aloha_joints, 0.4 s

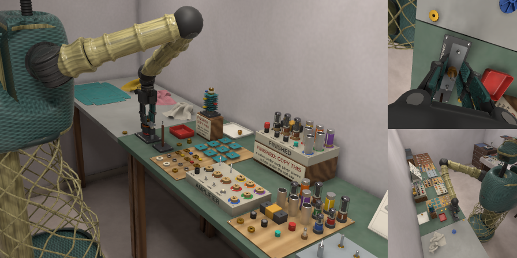R joints 114 30 47 128 90 54 1, 533 -70 101, -1 0 -100, 100 -1 -1, 29. Torso joints 698. Base. Camera -321 -1737 819, 52 77 -38, 83 -55 2
[1.994, 0.528, 0.828, 2.243, 1.565, 0.945, 0.015, 0.26, 0.698, 0.000, 0.000, 0.000]

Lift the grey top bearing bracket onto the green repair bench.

[2.068, 0.553, 0.865, 2.267, 1.660, 0.984, -0.028, 0.17, 0.698, 0.000, 0.000, 0.000]
